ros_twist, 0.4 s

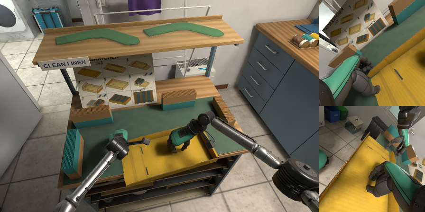R 568 -11 889, 2 -3 -100, 0 100 -3, 19, tips 15 29 125, 21 62 125, 4 63 125, -12 65 121, -27 67 109. L 628 228 907, 8 1 -100, -100 -3 -8, 60, tips 15 -9 124, 21 -85 125, 4 -85 125, -12 -85 122, -27 -83 111. Base. Camera 183 163 1643, 66 -14 -74, -20 -98 1

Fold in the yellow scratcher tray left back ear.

right_twist: {linear: {x: 0.000, y: 0.000, z: 0.000}, angular: {x: 0.00, y: 0.00, z: 0.00}}
right_gripper: {position: 0.022}
right_thumb: {thumb_x: 0.000, thumb_y: 0.000, thumb_z: 0.000}
right_index: {index_x: 0.001, index_y: 0.007, index_z: 0.000}
right_middle: {middle_x: 0.000, middle_y: 0.002, middle_z: -0.003}
right_ring: {ring_x: 0.000, ring_y: 0.000, ring_z: 0.000}
right_little: {little_x: 0.000, little_y: 0.000, little_z: 0.000}
left_twist: {linear: {x: -0.133, y: -0.065, z: 0.003}, angular: {x: 0.00, y: -0.01, z: 0.00}}
left_gripper: {position: 0.061}
left_thumb: {thumb_x: 0.000, thumb_y: 0.000, thumb_z: 0.000}
left_index: {index_x: 0.000, index_y: 0.000, index_z: 0.000}
left_middle: {middle_x: 0.000, middle_y: 0.000, middle_z: 0.000}
left_ring: {ring_x: 0.000, ring_y: 0.000, ring_z: 0.000}
left_little: {little_x: 0.000, little_y: 0.000, little_z: 0.000}
cmd_vel: {linear: {x: 0.000, y: 0.000}, angular: {z: 0.000}}
